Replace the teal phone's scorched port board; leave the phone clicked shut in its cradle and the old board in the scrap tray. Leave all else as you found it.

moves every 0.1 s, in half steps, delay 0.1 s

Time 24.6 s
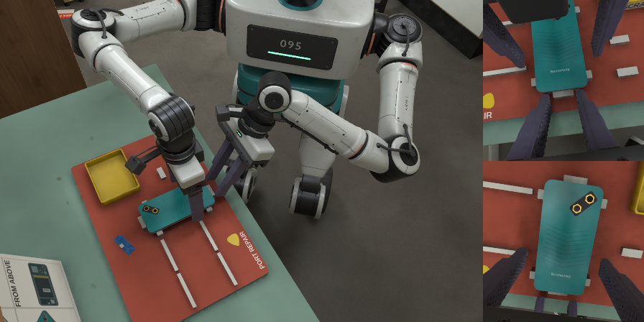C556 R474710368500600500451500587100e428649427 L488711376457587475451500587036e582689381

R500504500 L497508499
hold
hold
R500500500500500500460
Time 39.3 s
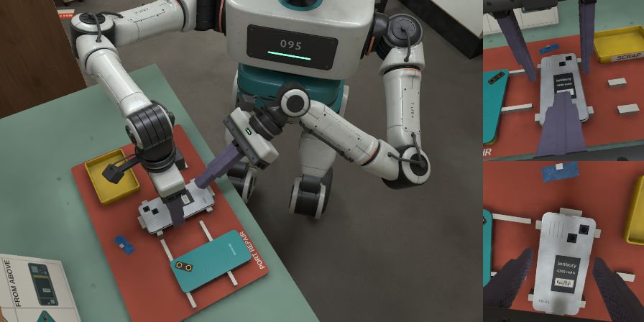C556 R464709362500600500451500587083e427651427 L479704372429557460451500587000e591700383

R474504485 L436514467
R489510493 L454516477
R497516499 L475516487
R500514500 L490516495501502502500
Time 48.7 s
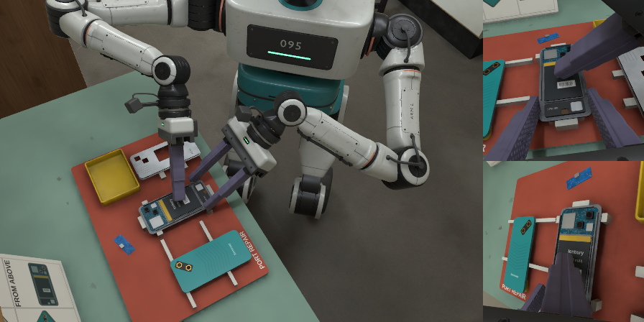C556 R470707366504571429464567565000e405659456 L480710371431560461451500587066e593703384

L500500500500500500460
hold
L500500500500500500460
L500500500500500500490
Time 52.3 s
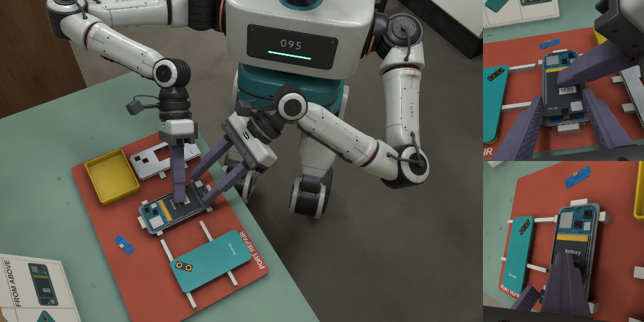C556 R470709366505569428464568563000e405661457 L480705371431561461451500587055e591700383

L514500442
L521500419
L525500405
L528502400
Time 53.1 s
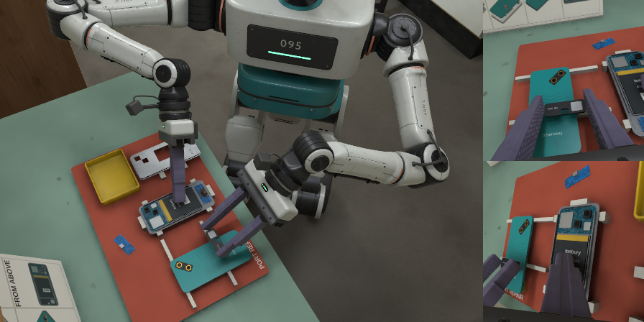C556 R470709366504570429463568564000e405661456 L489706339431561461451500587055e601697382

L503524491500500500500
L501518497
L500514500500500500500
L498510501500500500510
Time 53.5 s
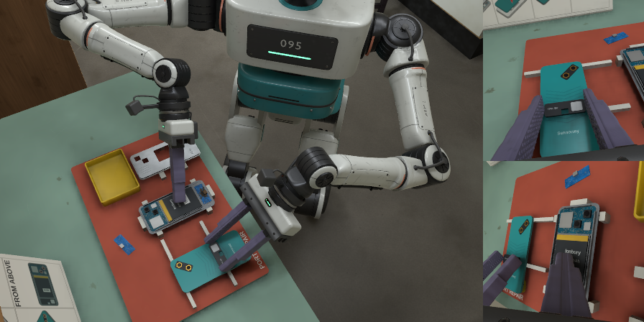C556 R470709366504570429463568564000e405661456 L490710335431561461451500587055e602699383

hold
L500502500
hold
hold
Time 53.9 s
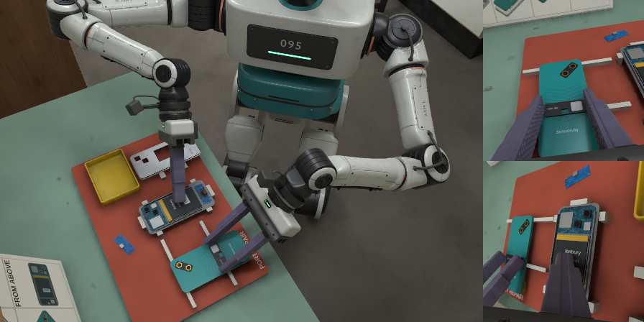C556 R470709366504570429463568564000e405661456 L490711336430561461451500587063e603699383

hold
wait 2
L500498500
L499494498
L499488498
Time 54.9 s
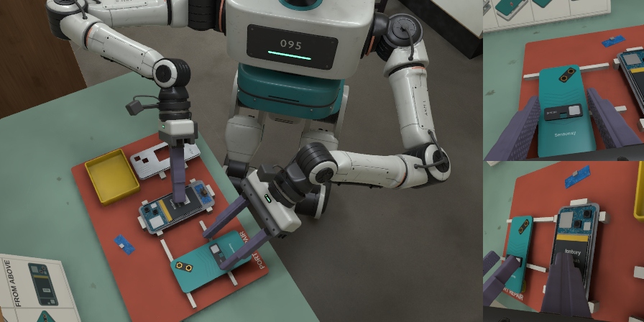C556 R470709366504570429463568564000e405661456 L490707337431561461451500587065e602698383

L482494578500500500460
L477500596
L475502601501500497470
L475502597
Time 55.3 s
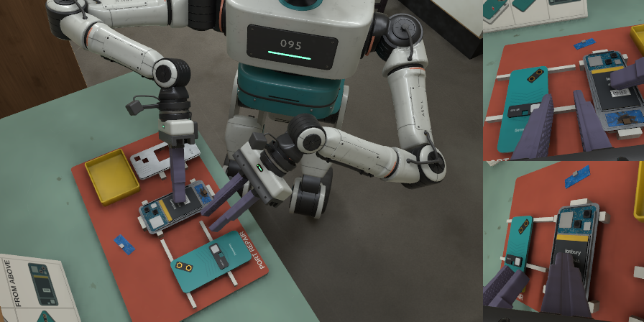C556 R470709366504570429463568564000e405661456 L486705355431560461451500587025e600699383

L479502587
L485508562
L491512535
L495516516
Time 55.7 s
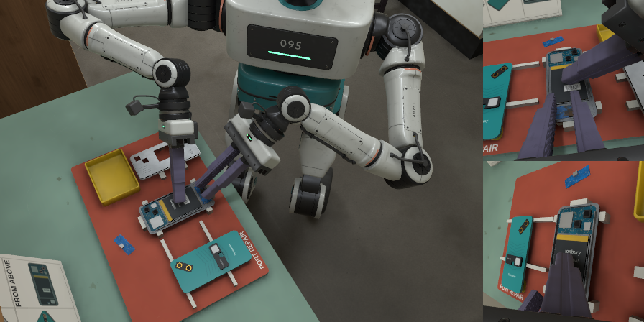C556 R470709366504570429463568564000e405661456 L482706371431561461451500587021e593700383

L499516504
L500514500
L499512498
hold
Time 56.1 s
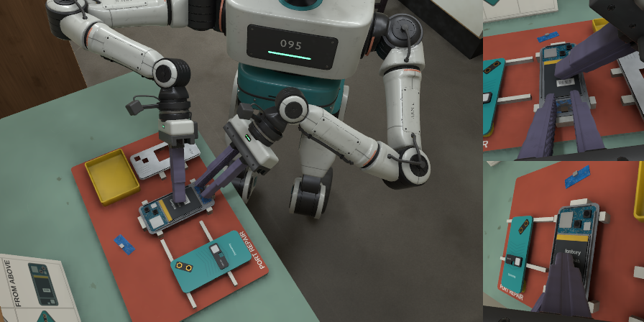C556 R470709366504570429463568564000e405661456 L481709372431561461451500587021e593702384

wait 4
L500500500
hold
hold
L500500500500500500480
hold
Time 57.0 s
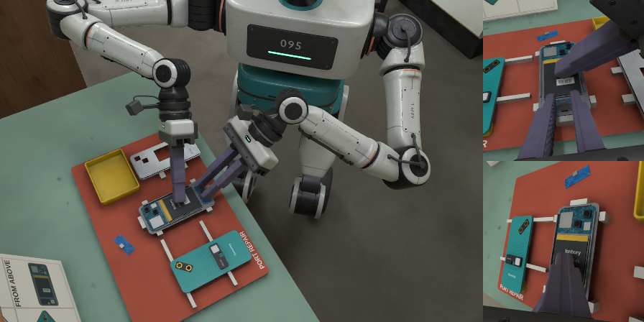C556 R470709366504570429463568564000e405661456 L481709372431561461451500587021e593702384

hold
hold
hold
R500510500
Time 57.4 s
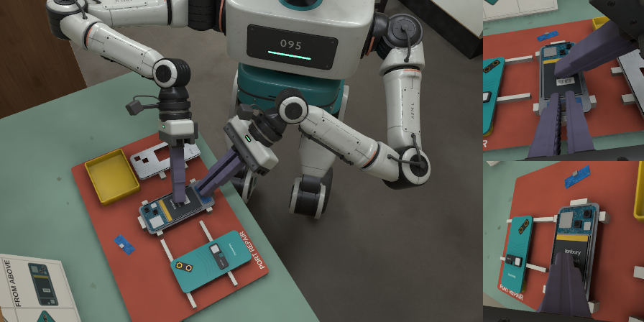C556 R470709366504570429463568564000e405661456 L481709372431561461451500587008e593702384

R500514500 L500498500
R500518500 L500496500
R500520500 L500492500
R500522500 L499494498
L499494498
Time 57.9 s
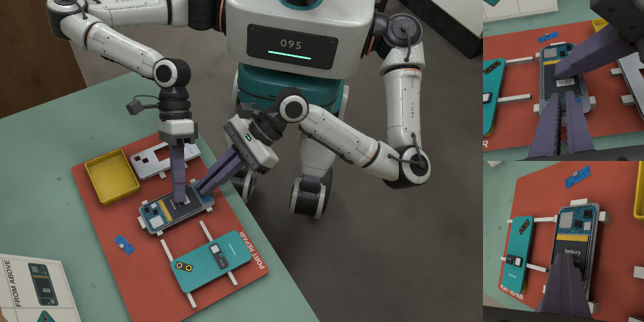C556 R470709366504569428464568563000e405661457 L482708373431561461451500587008e593702384

L499492498
L499488498
L499490498
hold
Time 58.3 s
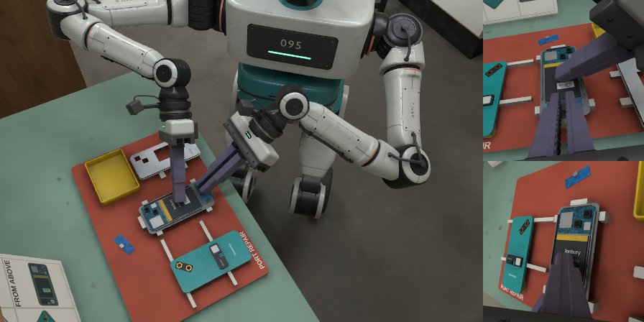C556 R470709366504569428464569563000e405661457 L482706373431561461451500587008e592700383

hold
hold
hold
L499502496
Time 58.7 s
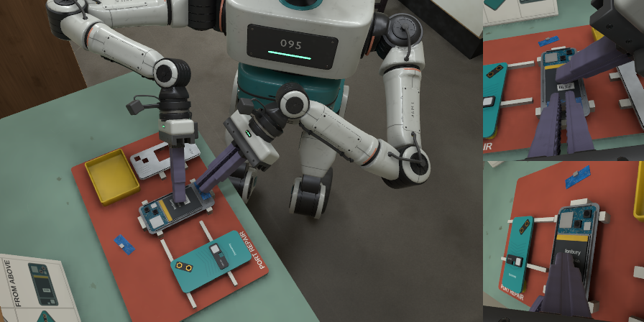C556 R470709366504569428464569563000e405661457 L482706373431561461451500587008e592700383

hold
hold
hold
hold
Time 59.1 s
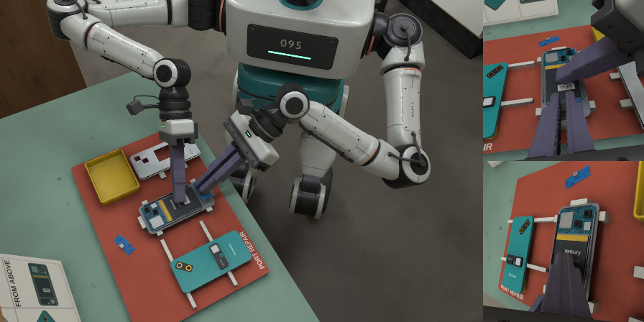C556 R470709366504569428464569563000e405661457 L481706372431561461451500587008e592700383

hold
hold
hold
hold
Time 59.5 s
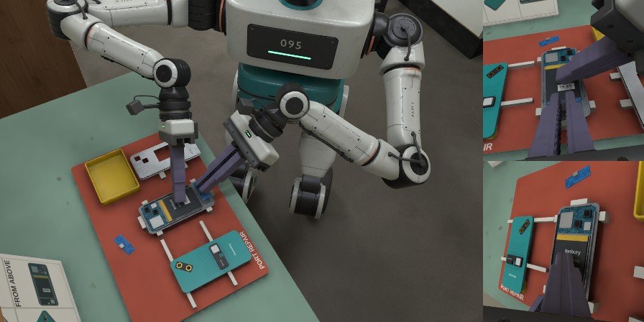C556 R470709366504569428464569563000e405661457 L481706372431561461451500587008e592700383

hold
hold
hold
hold
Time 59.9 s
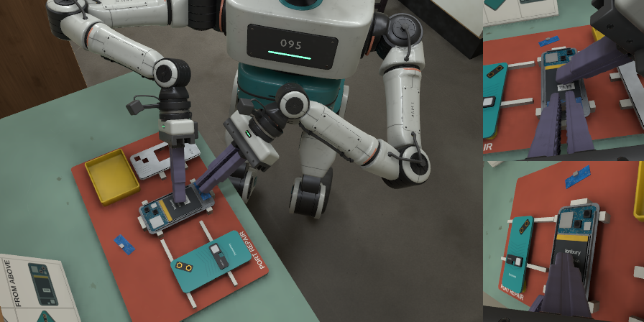C556 R470709366504569428464568563000e405661457 L481706372431561461451500587008e592700383

hold
hold
L499502498
hold
hold
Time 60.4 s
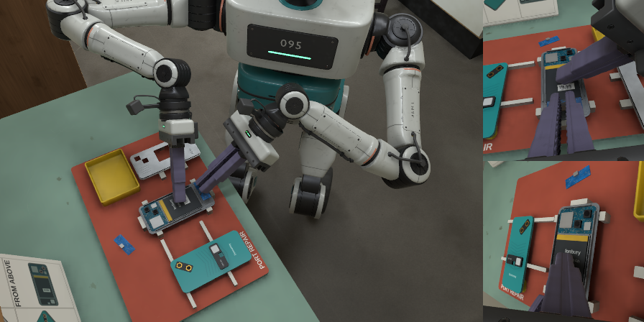C556 R470709366505569428464569563000e405661457 L481706372431561461451500587008e592700383

hold
hold
hold
hold
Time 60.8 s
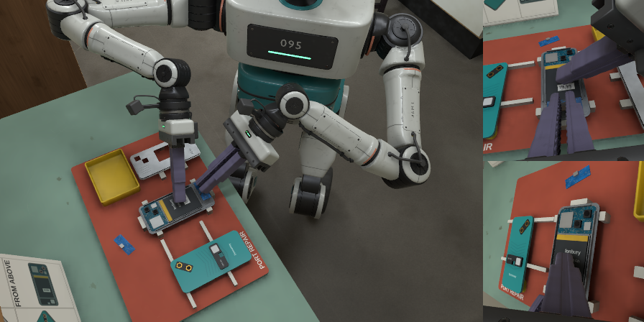C556 R470709366505569428464569563000e405661457 L481706372431561461451500587008e592700383

hold
hold
hold
hold
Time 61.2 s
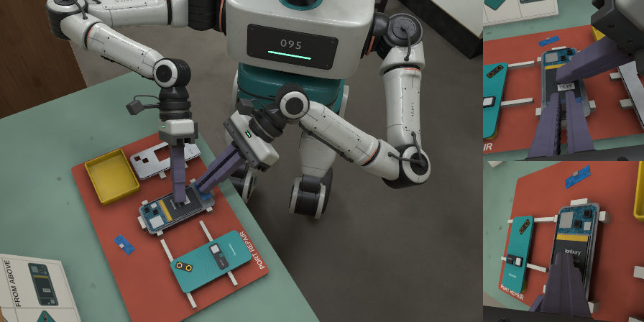C556 R470709366505569428464569563000e405661457 L481706372431561461451500587008e592700383

hold
hold
hold
hold
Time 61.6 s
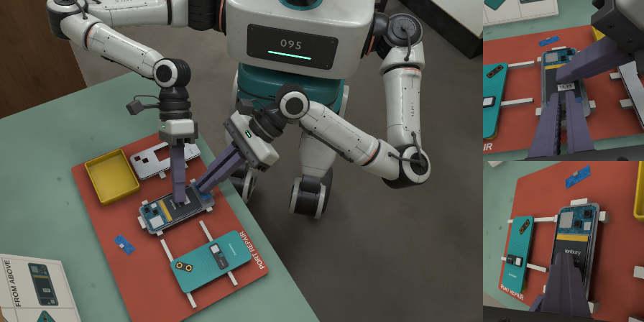C556 R470709366505569428464569563000e405661457 L481706372431561461451500587008e592700383

hold
hold
hold
hold
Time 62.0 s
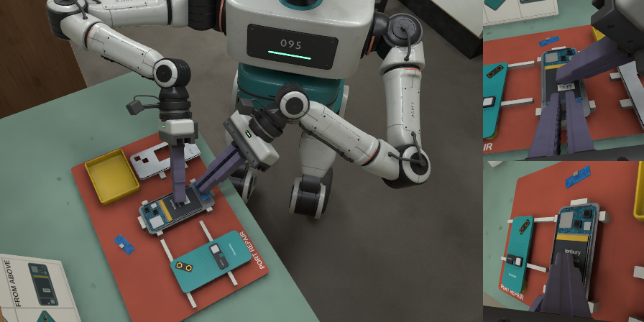C556 R470709366505569428464569563000e405661457 L481706372431561461451500587008e592700383

hold
hold
hold
hold
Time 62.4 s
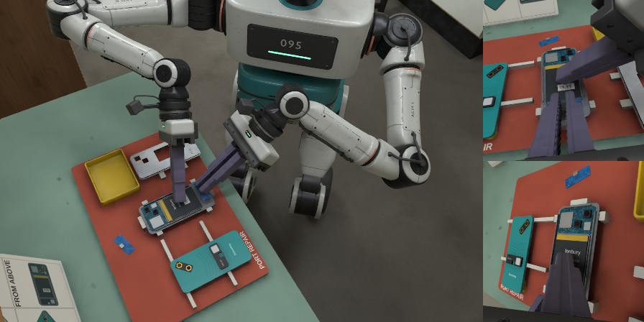C556 R470709366505569428464568563000e405661457 L481706372431561461451500587008e592700383

hold
hold
hold
hold
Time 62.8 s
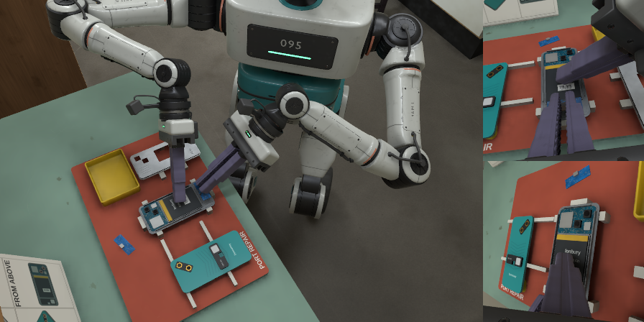C556 R470709366505569428464569563000e405661457 L481706372431561461451500587008e592700383

R500510500
R500498500
R500482500
R498470501 L500498500
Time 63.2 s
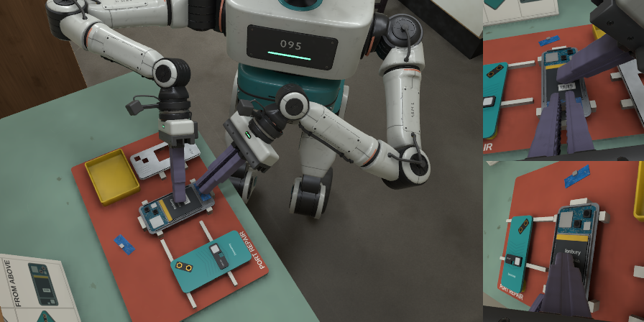C556 R470708366505570429464567565000e405661456 L481706372431561461451500587008e592700383

R494472508 L496492501500502500500
R487476519501500502516e492488526 L486486503500504500500
R471470539503500503500e487488549 L462484506500510500500
R449466557508502506500 L437488513500516500500
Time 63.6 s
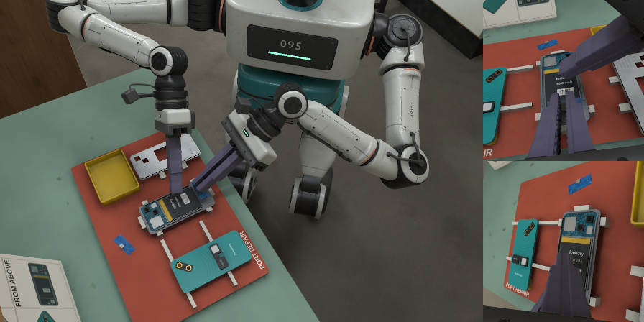C556 R468702369504571429463567565000e405658459 L479704372430561463453500588008e591699383

R429474566515504512500 L417496515500520500500
R417484568519504519500 L407500518500524500500
R412488570522504522500 L405500519501526502500
R410490570522506522500 L405498517499526503500
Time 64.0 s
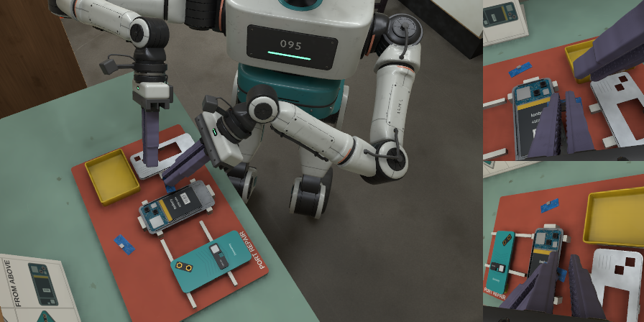C556 R452696383495578437458555572016e401659473 L461703376426562475468500595008e579695383

R412490565522506520500 L405500517499524503500
R420490558519504519500 L405500519501524502500
R441494545515504514500 L415502518500522500500
R465496527509504509500 L429506513498518501500
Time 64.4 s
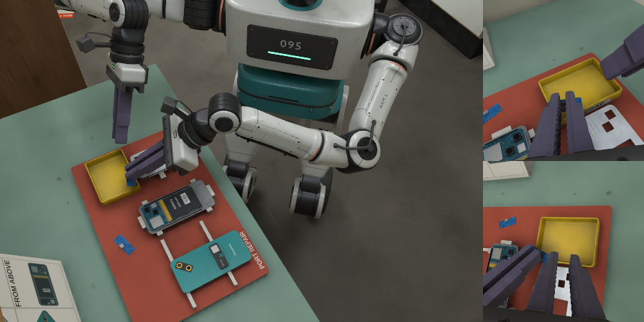C556 R434694397482584449454538580016e400662483 L440703380422562490486499599008e563691387

R483498512 L454512509499512503500
L478516503499506503500
L492512501
hold
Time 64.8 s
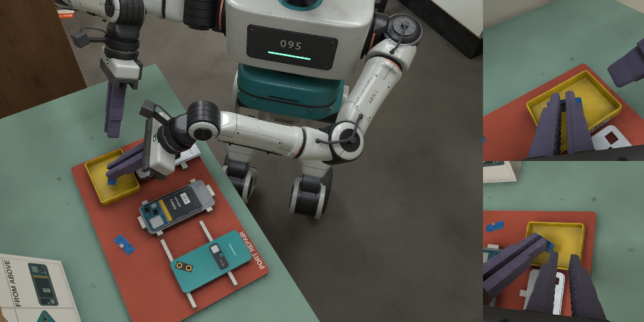C556 R431694399478585452454535582016e400663485 L431705381421561495494500600008e555689391

hold
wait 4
L501498502
hold
hold
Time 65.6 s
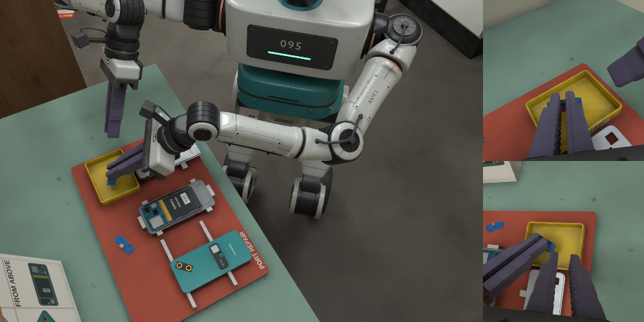C556 R431694399478585452454534582016e400663485 L431705381421561495494500600008e555689391

hold
L500510500
L500518500
L500520500
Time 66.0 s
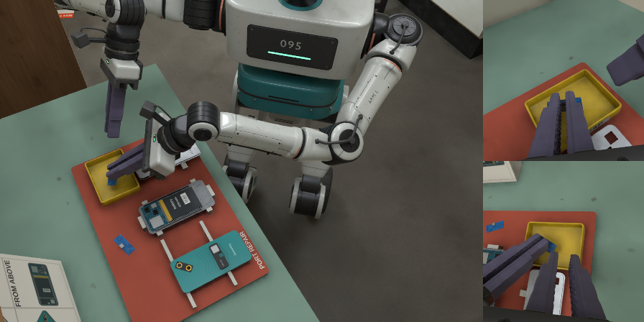C556 R431694399478585452454534582016e400663485 L431707382421561495494500600008e555690391

L500520500502502499500
L500520500
L500518500500500500500
L500516500
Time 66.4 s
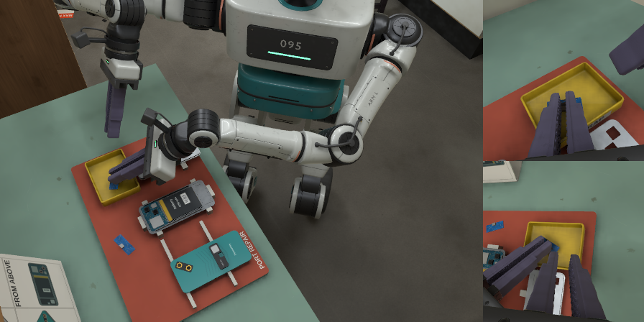C556 R431694399478585452454534582016e400663485 L431711381421561496495499600008e555692391

L500510500500500500516
L500504500
L500502500
hold
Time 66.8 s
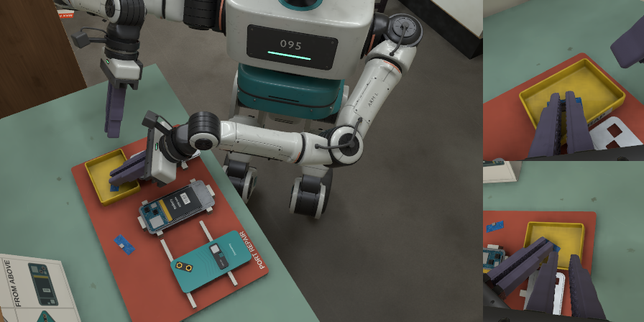C556 R431694399478585452454535582016e400663485 L431713381421561496495500600018e556693392

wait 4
L501500502
hold
hold
hold
